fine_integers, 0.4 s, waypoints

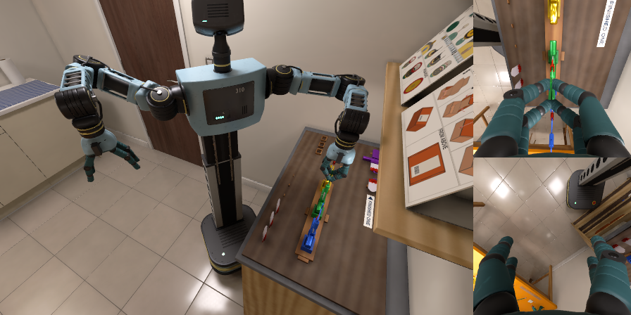R 224 -431 1269, 0 0 -100, 0 100 0, 112, tips 19 -66 131, 19 66 131, -19 66 131, -19 -66 131. L 433 260 1152, 1 -5 -100, 77 64 -2, 0, tips 19 4 130, 19 -8 131, -19 -6 130, -19 3 130. Base. Camera 819 -240 1725, -71 26 -66, 37 93 -3
22363,-43103,126893,1,-31404,-33,11170,1858,-6589,13114,1857,6575,13119,-1857,6574,13120,-1857,-6575,13119,43332,26000,115228,13139,28184,-646,0,1859,436,13009,1857,-756,13056,-1857,-597,12988,-1857,314,13024,0,0,0

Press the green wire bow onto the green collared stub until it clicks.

22364,-43135,126888,1,-31397,-41,11170,1858,-6583,13116,1857,6567,13123,-1857,6567,13123,-1857,-6567,13123,43347,25953,114345,13139,28177,-667,0,1860,-2252,11119,1857,3331,9569,-1857,3072,9912,-1857,-3383,9726,5,4,1
